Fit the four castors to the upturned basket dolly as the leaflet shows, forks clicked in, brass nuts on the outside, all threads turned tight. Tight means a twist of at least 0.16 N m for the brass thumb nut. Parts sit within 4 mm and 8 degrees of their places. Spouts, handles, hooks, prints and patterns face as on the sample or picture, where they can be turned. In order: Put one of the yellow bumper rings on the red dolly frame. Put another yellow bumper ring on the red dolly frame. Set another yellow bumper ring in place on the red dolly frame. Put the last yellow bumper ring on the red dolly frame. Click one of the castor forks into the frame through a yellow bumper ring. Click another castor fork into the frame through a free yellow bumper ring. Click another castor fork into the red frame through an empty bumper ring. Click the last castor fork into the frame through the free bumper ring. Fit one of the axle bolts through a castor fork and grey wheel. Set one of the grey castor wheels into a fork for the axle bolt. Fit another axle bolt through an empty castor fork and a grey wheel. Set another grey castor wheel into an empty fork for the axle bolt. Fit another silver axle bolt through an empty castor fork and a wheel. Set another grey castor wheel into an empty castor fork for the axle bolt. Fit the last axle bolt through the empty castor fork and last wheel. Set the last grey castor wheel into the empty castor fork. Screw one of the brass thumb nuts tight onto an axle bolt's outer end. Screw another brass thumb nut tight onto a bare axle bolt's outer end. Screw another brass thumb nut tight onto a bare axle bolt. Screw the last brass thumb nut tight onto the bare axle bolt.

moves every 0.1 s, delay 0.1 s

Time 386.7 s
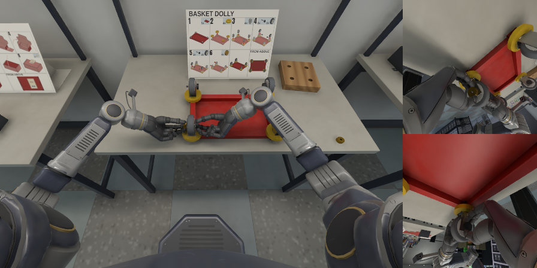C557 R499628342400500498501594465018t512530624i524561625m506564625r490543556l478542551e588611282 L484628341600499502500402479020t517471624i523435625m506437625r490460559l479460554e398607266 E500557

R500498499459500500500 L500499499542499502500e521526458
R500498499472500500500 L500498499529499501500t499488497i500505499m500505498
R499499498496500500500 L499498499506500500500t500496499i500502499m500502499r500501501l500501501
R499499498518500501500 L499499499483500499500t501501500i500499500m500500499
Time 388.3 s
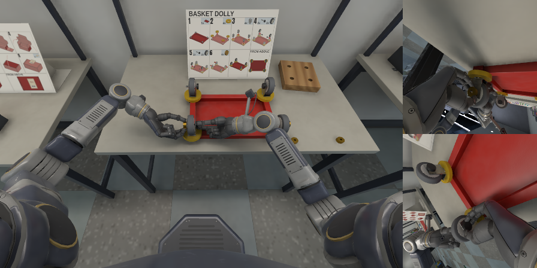C557 R499628342400500498499592540018t514530624i524562625m505564625r490543556l478542551e585622262 L484628341600500502498415552020t515471624i523435625m506437624r491460563l479460557e401599284 E500557

R500500499449500499500e506473550 L499500499551500502500t501483495l501500498e491520457
R500499499448500499500 L499500499553500502500r499500497l500500498
R500499499449500499500 L499500498553500501500t500483495r499500497l500500498e508529449
R500499498451500499500 L499499498551499501500
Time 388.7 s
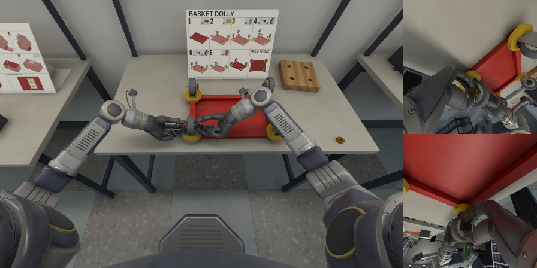C557 R499628342400500498501594465018t512530624i524561625m506564625r490543556l478542551e588611282 L484628341600499502500402479019t516471624i523435625m506437624r490460560l479460555e398607266 E500557

R500498498459500499500 L499499499542499502500t499484495i499507498r500499498l500499498
R500498499470500500500t504517495 L500499499531499502500e520519471
R500499499484500501500 L499499499518499501500
Lt499486496r500499499l500499498
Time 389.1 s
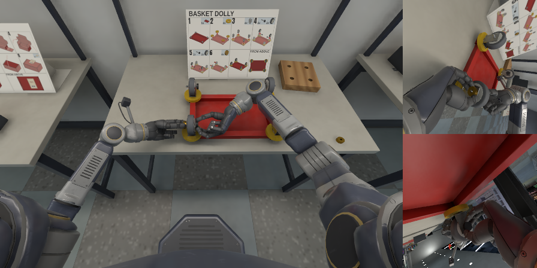C557 R499627342400500498502562421018t512530624i524562625m506564625r490543556l478542551e582605293 L484628341600500502502427431019t516470624i523435625m506436624r490459558l479459552e406618248 E500557

R499499499500500500500
hold
Lt499486496r500499499
Rt505517495
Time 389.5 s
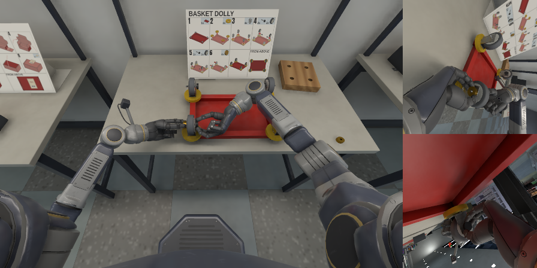C557 R499627342400500498502561421018t513530624i524562625m506564625r490543556l478542551e581605294 L484628341600500503502429429019t515470624i523435625m506436625r490458557l478458551e407619246 E500557

hold
hold
hold
R500499499502500500500 L500499499499500500500t500489497i499506498m500505498
R500499499511500500500 L500499499489500500500t500496499i500502499m500502499
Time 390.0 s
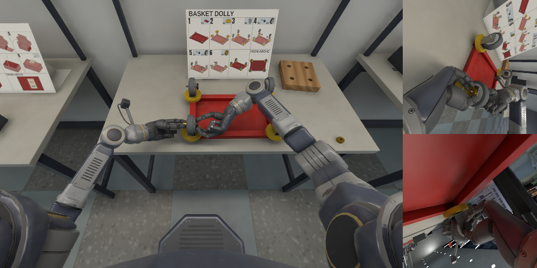C557 R499627342400500498502561421018t513530624i524562625m506564625r490543556l478542551e581605294 L484628341600500503502429429019t515470624i523435625m506436625r490458556l478458551e407619246 E500557

R500499499523500501500e512503490 L500500499477500500500t500501500i500499500m500499500
R500500499536500501500 L500500499464500499500t500502500i500498500m500498500
R500500499546500501500 L500500499454500498500i500497500e479470548
R499500499550500501500t500516495i498490497 L500500499449500498500t501500500i500498500
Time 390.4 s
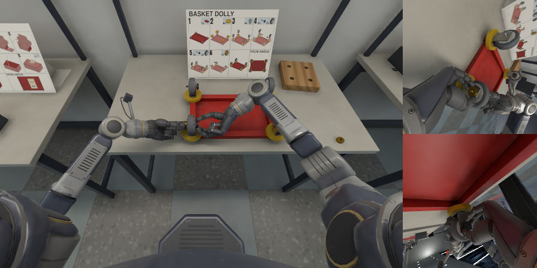C557 R499628342400500498501583445018t517530624i524563625m505563625r490543556l478542551e586607289 L484628341600500503501410456023t513472624i524433625m506435625r490458556l478458551e402614256 E500557

R499500499551500501500e506523459 L500500499448500499500t501500500i500499500
R500499500551500501500 L500500500448500499500i500501500
R500499500550500501500t499517495e490527452 L500500500451500498500t502500500i500503500m501503500r500502510l501503509e512480543
R499499499541500501500 L500500499460500498500i500504500
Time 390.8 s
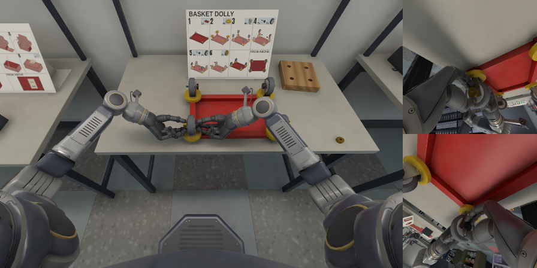C557 R499628342400500497500600509018t517530624i524563625m505563625r490543556l478542551e588617271 L484628341600501503500402522026t513474624i524432625m506434625r490458556l478458551e399602277 E500557

R499499499528500501500 L500499499472501499500t501499500i500499500m501499500
R499499499505500500500 L500499499495501500500t501494499i500500499m500500499r500500502l500500502
R500500498482500500500e511489521 L500500499518500500500t501487497i499503499m499503498r500500497l500499498
R500500498464500499500 L500500498536500501500t502482495i499507498m499507497l501500497
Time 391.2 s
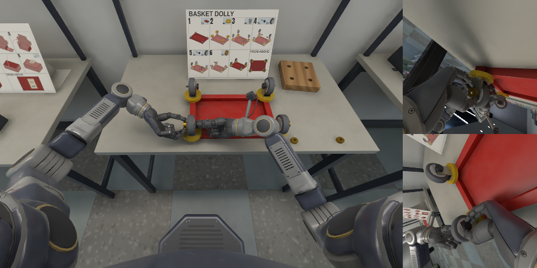C557 R499627342400500497499584555018t515530624i524562625m505563625r490543556l478542551e583624259 L484628342600500502499424565024t515473624i524433625m507434625r490460566l479461559e403598286 E500557

R500500499454500499500 L500500498547500502500m500507498l501500497e486515463
R500500499449500499500 L500500498551500502500t499484496r500500497l501499497
R500499498448500499500e498473547 L500500498552500501500l500500498e499526452
R500499499449500499500 L500500498553500501500r500500497l500500498
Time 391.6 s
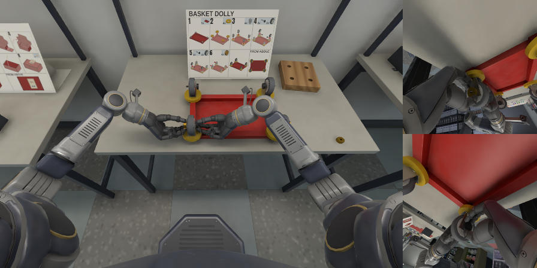C557 R499628342400500498500600494018t513530624i524562625m505563625r490543555l478542551e588614277 L484628342600500503500400508020t517471624i523436624m506436624r490460562l479461556e398605271 E500557

R500499499451500499500 L500500498551500502500t498485495r500500497l500500498e518531449
R500498498459500499500 L500499498542499502500l500499498
R500498499472499500500 L500499499529499502500t498489497i500504500m500504499l500500499
R500499499496499501500 L500500499506500501500t499497499i500502499m500502499r500500501l500500501
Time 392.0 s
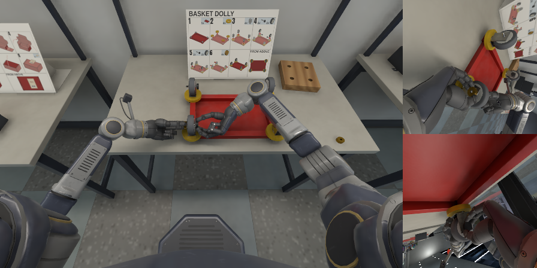C557 R499628342400501498502571430018t513530624i524562625m505564625r490543555l478542551e583606292 L484628341600500503501419441019t517470624i523435624m506435625r491460559l479460553e405617250 E500557

R500499499518500501500 L500500499483500500500t500502501i500500499m500500499e486488518
R500499499536501501500e517509479 L500501498465500499500t501502500i500498499m500499499
R500500499547501501500 L500501498454500499500t501501500m500499500
R500500499551500501500 L501499499450500499500e487469553
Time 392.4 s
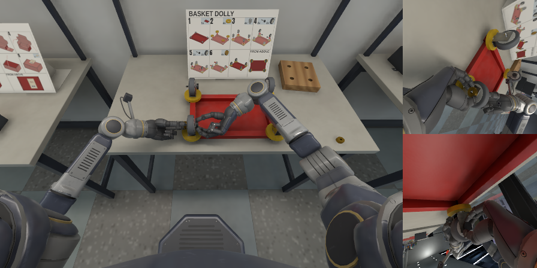C557 R499628342400500497501583444018t514530624i523562625m505563625r490543555l478542551e585607289 L484628341600500503501410456023t516473625i524434624m507434624r491460560l479460554e402614255 E500557

R500499499551500501500 L501499500449500498500
R500499499551500501500e499526454 L500500500448500498500i499501501
R500499499550500501500 L500500500450500499500t499499500i500500502m500503501r499500506l500501506
R500499499541500501500 L500499500460500499500i500501501e513485534
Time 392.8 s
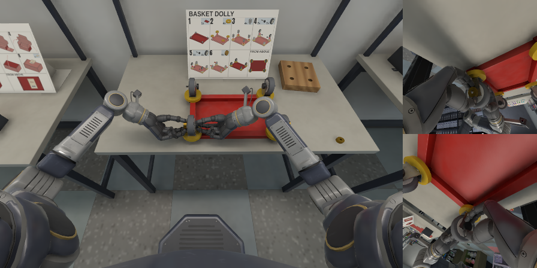C557 R499628342400500498500600509018t514530624i523562625m505563625r490543555l478542551e588618271 L484628341600500503499402522026t516474624i524433624m507433625r491460560l479460554e399602277 E500557

R499499499528500501500 L500500499473500499500m500500501
R499500499505500500500 L500500498495500500500t500493499i500502500m500502499l500500501
R500500498482500500500e512489521 L500500499518500500500t501487497i499504499m499504498r500499498l501499498
R500500498464500499500 L500500499536500501500t501489497r500500497
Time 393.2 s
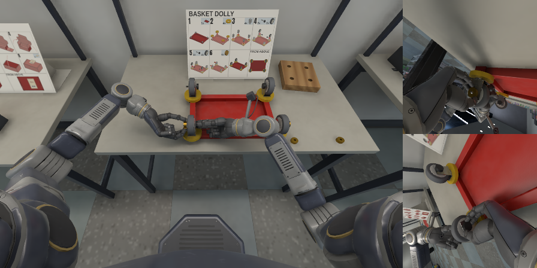C557 R499627342400500498499584555018t514530624i523562625m505564625r490543555l478542551e583624258 L484628341600501503499424565023t515473625i524434625m507435625r490460566l478461560e403598286 E500557

R500500499453500499500 L500500498546500502500t500490497l501499497e487515464
R500500499449500499500 L500500498551500502500t499488497i500503499r500500497
R500499499448499499500e498473548 L500500499553500501500t499487496i500504498m500504498r500500497l501500498e499526452
R500499499449499499500 L499499499553500501500t499485496i500505499m500505498l500500498
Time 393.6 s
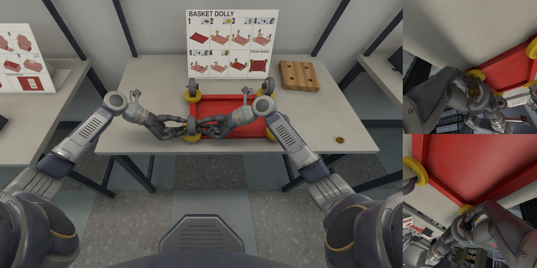C557 R499628342400500498500600494018t513530624i524562625m505564625r490543555l478542551e588614277 L484628341600500503500400508021t516472624i523435625m506436625r490460562l479460557e398605271 E500557

R500499499451500499500 L499499498550500502500t499484495i499506498r500500497l500500498
R500499498459500499500t504517495 L500499499542499502500m500506498l500500498e522525458
R500498498472500500500 L500499499529499501500t499488497i499506499m500506498
R500498499496500500500 L499499499506500501500t500496499i500502500m500502499r500500501l501500500
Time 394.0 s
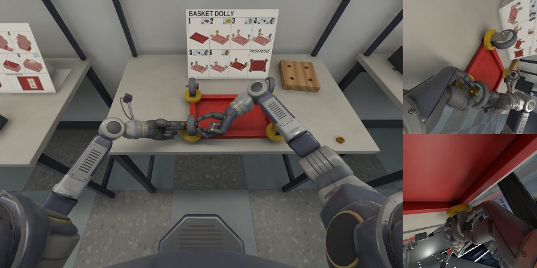C557 R499628342400500498502571430018t513530624i524562625m505564625r490543555l478542551e583606292 L484628341600500502501420441019t516470624i523435625m506436625r490460559l479460554e405617250 E500557

R500499499518500501500e510502492 L499500499483500500500t500501500i500499500m500499500l500500501
R500500499536500501500 L500500499464500499500t500502500i500498500m500498500
R500500499547500501500 L500500499453500498500i500498500l500500501e479471549
R500499499551500501500 L500500500449500499500
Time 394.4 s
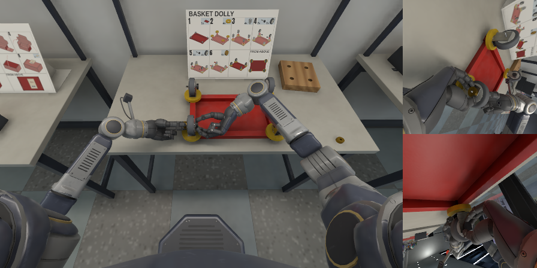C557 R499628342400500497502583444018t516530624i523562625m505563625r490543555l478542551e585607289 L484628341600500502501410456023t516472624i524434625m505435625r490460560l478460554e402614256 E500557

R500499499551500501500 L500500500449500499500
R500499499551500502500e499526454 L500500499449500499500i500501500e505476547
R500499499550500502500 L500500499450500498500t499500500i500504500m501503500r500500506l501501505
R499499499541500501500 L500499500459500499500t500495500i500501500m501501500r500500505l501501504
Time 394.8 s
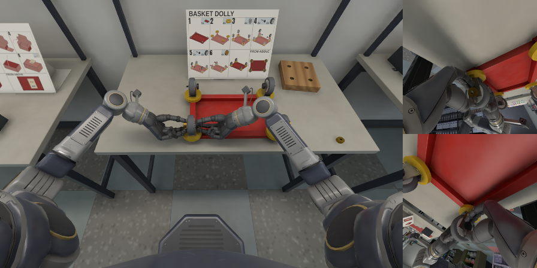C557 R500628342400500497499598518018t516530624i523562625m505563625r490543555l478542551e588617271 L484628341600501503500405531026t516474624i524433625m505433625r490460560l478460555e399602277 E500557

R499499499528501500500t500517495 L500500499472500499500t500489498i499503499m500504499r500500502l500500502
R500499499505500500500e499501496 L501500499496500499500t501483495i499506498m500507497r500500497l501500497e502497504
R500500499482500500500e513488522 L500500499518500500500t502483495i499508498m500508497
R500500499464500499500 L500500498536500501500i499508498r500500497l501499497
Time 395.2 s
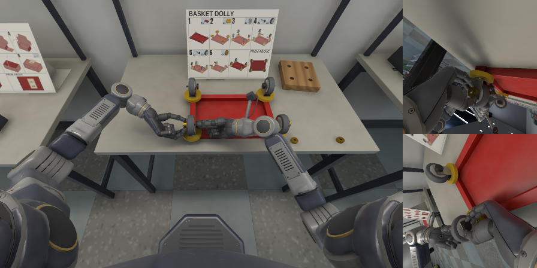C557 R499627342400500498499584555018t515530624i523562625m505563625r490543555l478542551e583624258 L484628342600500503498424565021t514471624i523435625m506436625r490460564l479461558e403599286 E500557

R500500499454500499500 L500501498547500502500r500500497l501499498
R500500499449500499500e506472551 L500500499551500502500l500500498e492521457
R500500499448499499500 L500500499552500502500t500483495r500499497l500500498
R500499498449499499500 L500499499552500501500e509529449
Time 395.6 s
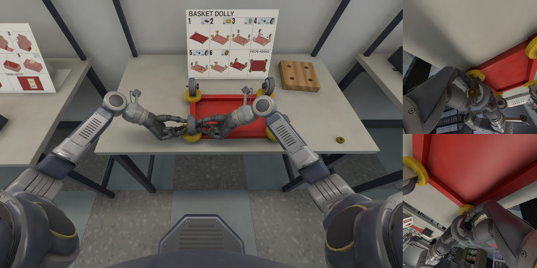C557 R499628342400500498500600494018t513530624i524561625m506564625r490543555l478542551e589614277 L484628341600500503500400508020t517471624i523436625m506437624r490460560l479460554e398605271 E500557

R500498498451500499500 L500499499550500501500t496483495m500505498r500499498l500499498
R500498498459500499500t508517495 L500498498542499502500t493484495r500499498e522525458
R500498498470500500500 L500498498531499502500
R500498499484500500500t513516496 L500499499517500501500t490486495r499499499l500499499
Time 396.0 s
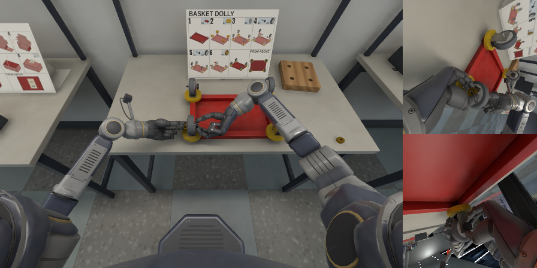C557 R499628342400501498502572430017t507531623i524561625m506564625r490543555l478542551e583606292 L484628341600500503502420441018t522469624i523436625m506437624r490459557l479460552e405617250 E500557

R500499499
R500499499499500500500
Rt514515496 Lt489486495r500499499
hold
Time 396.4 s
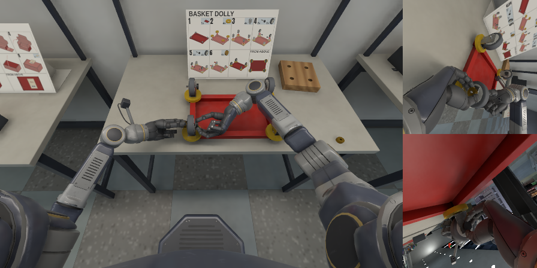C557 R500627342400500497502561421016t508532623i524562625m506564625r490543555l478542551e581605294 L484628341600500503502429430018t521469624i523436625m506437624r490458556l478459551e408620246 E500557

hold
R499500499t507508498i499495498m500496498 Lt494493498i500503499m500503499
Rt499500500i500499500m500499500 Lt501500500i500500501m500501500
Rt499499500i500501500m500501500 Lt500501500i500498500m500498500
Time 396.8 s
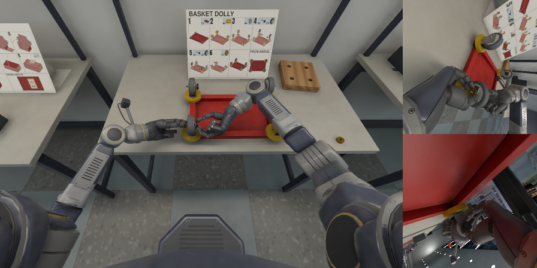C557 R499627342400500498502561421017t509531624i525562625m506564625r490543555l478542551e581605294 L484628341600500503502429430018t521470624i523436625m506437624r490457556l478459551e408620247 E500557

Rt500497500i500503500m500503500 Lt500503500i500497500m500497500
Rt501497500i500504500m500504500 Lm500497500
Rt503495500i499506500m500505500r500499502l500499501
Rt504496500i499506500r500498506l501497503 Lt499501500
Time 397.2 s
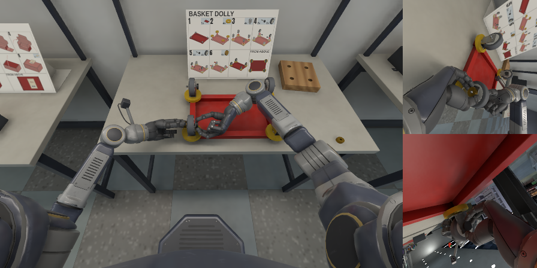C557 R499628342400500498502561421022t508528624i525565625m506567625r490543555l478542551e581605294 L484628341600501503502429430024t522472624i523433625m506434625r490457556l478459551e408620246 E500557

Rt505498501i499505500m501504500r500499504l500499504 Lt497501500m500499500r500501502l500500503
R500499498504500501500t504499501r500497504l500499503 L500499499491500499500t495502500i500499500m500498500r500502506l500501503
R500499499510500501500i499502500r500499505l500501504 L500500498473500499500t495502500r500501505l501502506
R500500499514500500500t502500500m500500501l501499505e508501494 L501500498461500499500r500501503e475475541
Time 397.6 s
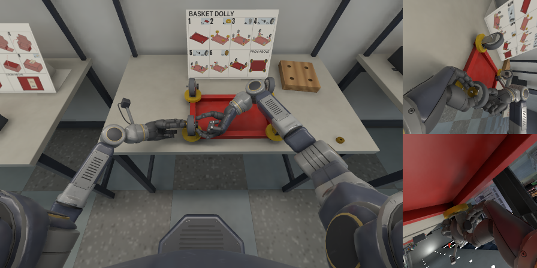C557 R499627342400500497502563422031t513525624i524570625m506571625r490541560l478540554e581605294 L484628341600500503502425433026t519474624i523433625m506433625r490459558l478459553e407619248 E500557

R500500499516500500500m500498500 L500500499458500499500t498501500i500499500r500502503l500500503
R500500499516500500500i500499501r500500502 L500500500457500499500r500502503l500500502
R500500500516500501500i501498500m500498500 L500500500457500499500l500500502e494475545
R500499500516500501500i501498500 L500499499457500499500r500500502
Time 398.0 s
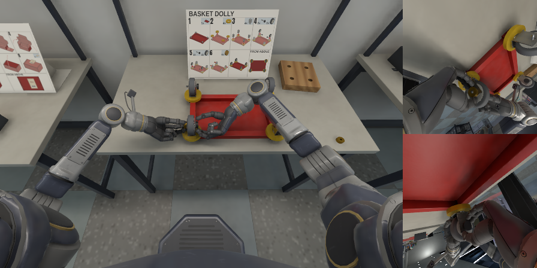C557 R499628342400500497502578438031t515525624i523571625m506570625r490540565l479539559e584607290 L484628341600500503501401489029t516475624i523431625m506432625r490461563l478460558e399609265 E500557

R499499499516500500500i501498500 L500499499457500498500r500499501
R500499499512501500500 L500499499467500499500r500499501
R500499499 L500499499485500500500r500499501
L500500499
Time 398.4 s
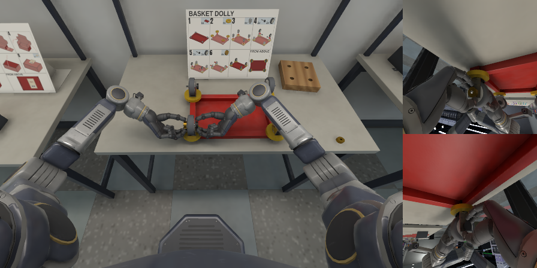C557 R499627342400500498501590457029t515525624i524569626m506568625r490540566l479539559e587609286 L484628341600501503499412547029t516475624i523431625m506432625r490460565l478461559e401601280 E500557

hold
hold
hold
hold
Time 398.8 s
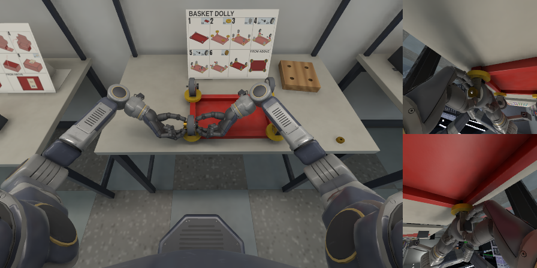C557 R500627342400500498501590457029t515525624i524568626m506568625r490540566l479539559e587609286 L484628341600501503499413549029t516475624i523431625m506432625r490460566l478461559e401601281 E500557

R499500498
hold
Ri499501500
hold
Rm500501500
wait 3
Ri500502500
hold
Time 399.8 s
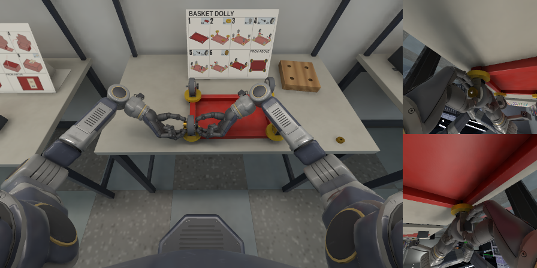C557 R499627342400500498501590457029t515525624i523569625m506569625r490540566l479539559e587609286 L484628341600501503499413549029t516475624i523431625m506432625r490460566l478461559e401601281 E500557

Ri501502500
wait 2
R499499499 L501499499
R498499499t500504500i500497500m500496500 L502498499t499497500i500503500m500503500
Rt500505500i500496500m500495500 L502498499t499496500i500504500
R498499499501500501500 Lm500504500
R498499499501500501500t500499500i500495500m500495500 Lt500499500i500505500m500504500
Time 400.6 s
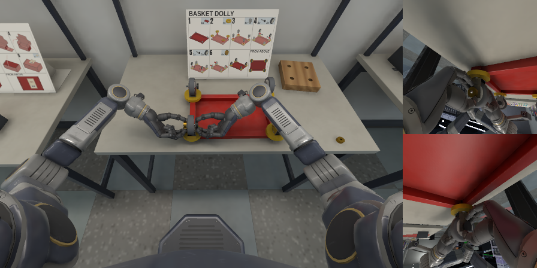C557 R499628342400501498502590457025t515527624i524568625m506567625r490540566l479539559e587609286 L484628341600501503499413549026t515473624i524431625m506434625r490460566l478461559e401601281 E500557

Rt500499500m500495500 Lt500502500i500505500
Ri500494500m499500500 L502499499i500506500m500499500
Ri500494500m500501500 L502499499500500499500t500501500i500507499
Ri500493500 Li500508499
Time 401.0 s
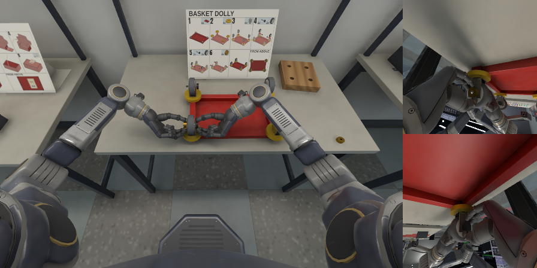C557 R500628342400501497502591458024t515526625i524566626m506563626r490540566l479539559e587609285 L484628341600501503500413549025t515474624i524434626m506436625r490460566l478461559e401601281 E500557

Ri499492499 Li500508499
Ri499490499 Lt501494499i499505499m500502500
Ri499490499 Lt502482495i498510496m500508497r500499498l501500498
Ri499490499 Lt503471490i497515494m500513495r500500497
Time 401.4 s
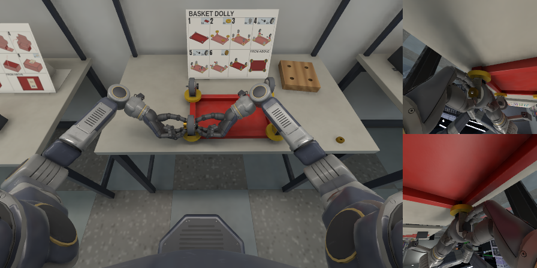C557 R500628342400501497502590457023t515526625i524563627m506564626r490540566l479539559e587609286 L484628341600501503500413550024t515475624i525437626m506434625r490460566l478461559e401601281 E500557

Rt500502499m500499499 Lt503471489i497517493m500512494l501500497
Rt501514497i498489496m500494498r500501499l500500499 Lt503471489m500512495r500500497
Rt502526492i497484493m499489495r500500497l500500497 Li497517493r500500497l500500498
Rt504533488i496480491m499486494 Li497517494l500500498
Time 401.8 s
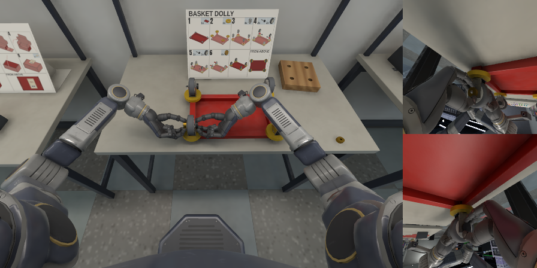C557 R500628342400501497502590457020t515526624i524560628m506563625r490540566l479539559e587609285 L484628341600501503499413549018t515471624i524438625m506438624r490460562l479461556e401601281 E500557

Rr500500497 L502499499503500499500m499512495r500500497l500499498e499497501
Ri496480492r500500497l501501498 L502498499515500500500
Rl501501498 L502498499527500501500t505472489r500499497l500499498
Rr500500497l501501498 L502499499533500500500
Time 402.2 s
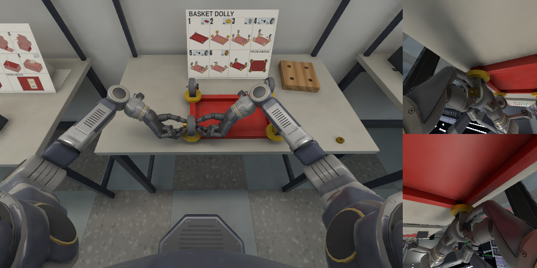C557 R500628342400500497501591458017t514529624i525560626m506561624r490540562l479539557e587609285 L484628341600501503499411546018t514471624i525438625m506437624r490460560l479460554e400601279 E500557

Rt507530488m499486494r500500497l500500498 L502499499535500500500
L502498500535500501500t502472489r499499499l500499498e500517470
Rt510530488r499501498l500500498 L502498500535500501500
L502498500536500500500e508520467
